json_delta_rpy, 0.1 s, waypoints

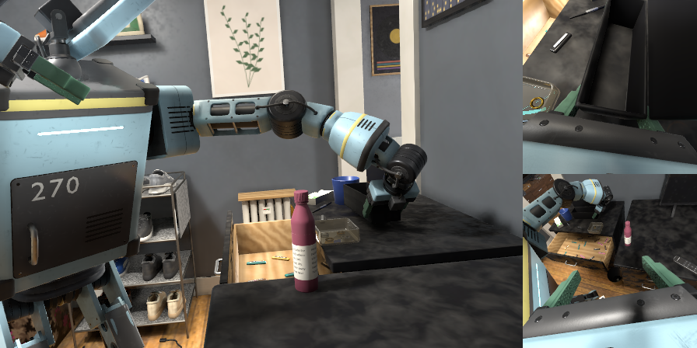R 331 -82 1230, 28 74 -61, 94 -35 0, 110. L 490 621 896, -52 48 -70, 67 74 0, 80. Camera 954 -360 1178, -67 73 -15, 75 66 -7

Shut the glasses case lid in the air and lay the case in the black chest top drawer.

{"right": {"position": {"x": -0.1, "y": -0.3, "z": 0.0}}, "left": {"position": {"x": -5.2, "y": -4.9, "z": 48.3}, "rotation": {"roll": 0.3, "pitch": 0.3, "yaw": 0.1}, "grip": 0.63}}
